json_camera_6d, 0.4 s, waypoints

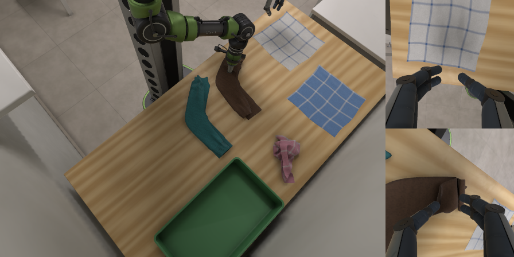R 181 -306 1073, 10 -5 99, 26 -96 -7, 38, tips 0 -28 146, 12 26 147, -12 27 147. L 375 -553 1093, 18 41 89, -73 67 -16, 30, tips 0 24 145, 12 -23 146, -12 -23 146. Base. Camera 1750, 1 -33 -94
{"right": {"position": [0.181, -0.306, 1.073], "rotation": [-0.960, -0.266, 0.087, 0.260, -0.963, -0.074], "gripper": 0.038, "thumb": [0.000, -0.028, 0.146], "index": [0.012, 0.026, 0.147], "middle": [-0.012, 0.027, 0.147]}, "left": {"position": [0.375, -0.553, 1.093], "rotation": [0.661, 0.621, -0.421, -0.728, 0.667, -0.159], "gripper": 0.030, "thumb": [0.000, 0.024, 0.145], "index": [0.012, -0.023, 0.146], "middle": [-0.012, -0.023, 0.146]}, "base": [0.000, 0.000, 0.000]}

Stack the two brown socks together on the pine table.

{"right": {"position": [0.193, -0.345, 1.093], "rotation": [-0.959, -0.269, 0.087, 0.282, -0.883, 0.376], "gripper": 0.038, "thumb": [0.000, -0.028, 0.146], "index": [0.012, 0.027, 0.147], "middle": [-0.012, 0.027, 0.147]}, "left": {"position": [0.375, -0.553, 1.094], "rotation": [0.661, 0.620, -0.422, -0.728, 0.667, -0.159], "gripper": 0.030, "thumb": [0.000, 0.024, 0.145], "index": [0.012, -0.023, 0.146], "middle": [-0.012, -0.024, 0.147]}, "base": [0.000, 0.000, 0.000]}
